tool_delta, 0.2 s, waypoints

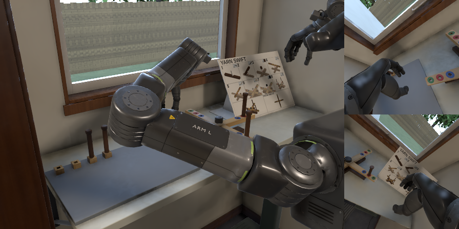R 477 223 1100, 0 100 1, -59 0 81, 58, tips 15 10 124, 21 83 125, 4 83 125, -12 83 122, -27 86 109. L -17 341 878, 1 100 0, 74 -1 -67, 35, tips 15 -22 124, 24 -72 126, 6 -72 125, -10 -41 66, -22 -39 60. Base. Camera 1406, 0 37 93, 100 1 0

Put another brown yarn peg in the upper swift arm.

R500500500500501500500t500499499i500501500m500501500r500500500l500500500 L419428510500500501499t500500500i500500499m500500499r500500499l501500499 B500500500
